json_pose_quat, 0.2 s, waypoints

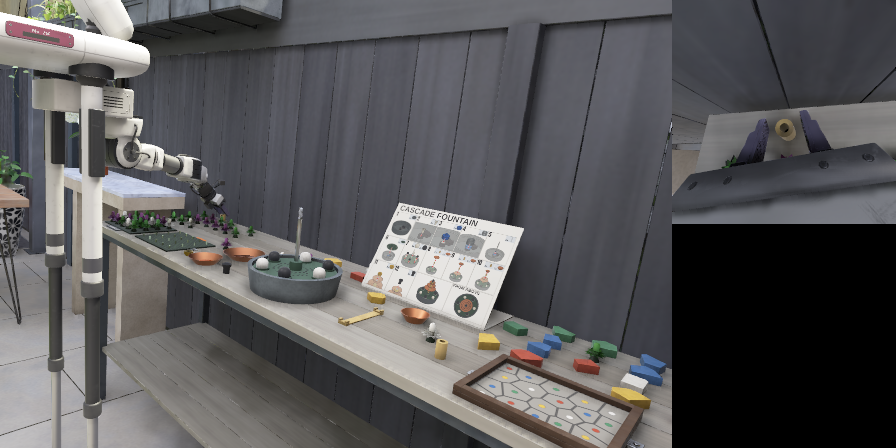R 930 465 48, 72 12 -68, 16 -99 -1, 44. Base. Camera -345 -1460 446, 72 67 -17, 69 -72 11
{"arm": {"position": [0.930, 0.465, 0.048], "rotation": [0.036, -0.915, -0.072, -0.396], "gripper": 0.044}, "base": [0.000, 0.000, 0.000]}

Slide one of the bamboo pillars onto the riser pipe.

{"arm": {"position": [0.931, 0.466, 0.032], "rotation": [0.036, -0.914, -0.072, -0.397]}}
